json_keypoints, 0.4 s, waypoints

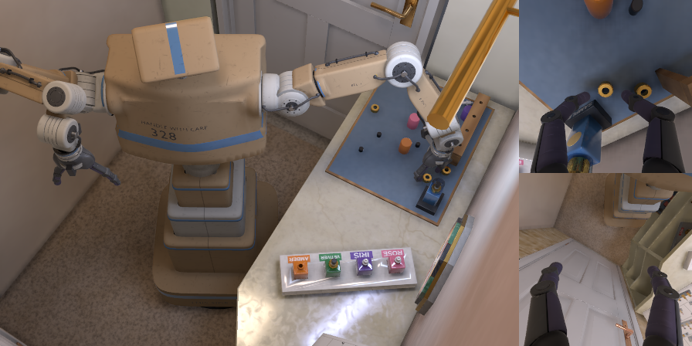R 282 -225 1210, 0 0 -100, 0 100 0, 126, tips 0 -74 146, 0 74 147. L 80 708 887, 0 0 -100, -47 88 0, 47, tips 0 32 146, 0 -31 147. Base. Camera 986 245 2571, -47 -3 -88, -2 100 -2
{"right": {"points": [281.8, -225.2, 1330.0, 281.7, -298.3, 1210.0, 281.6, -152.2, 1209.9], "thumb": [0.0, -74.4, 146.1], "index": [0.0, 73.7, 146.7]}, "left": {"points": [80.1, 708.7, 1006.6, 64.2, 737.9, 886.5, 95.8, 678.9, 886.6], "thumb": [0.0, 32.3, 146.3], "index": [0.0, -31.3, 146.6]}, "base": [0.0, 0.0, 0.000]}

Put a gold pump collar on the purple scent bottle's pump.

{"right": {"points": [281.8, -225.3, 1329.9, 281.8, -298.3, 1209.9, 281.7, -152.2, 1209.9], "index": [0.0, 73.6, 146.8]}, "left": {"points": [79.7, 708.3, 1004.0, 64.2, 737.5, 884.0, 95.2, 679.6, 883.9], "thumb": [0.0, 29.3, 146.3], "index": [0.0, -28.9, 146.6]}, "base": [0.0, 0.1, 0.000]}
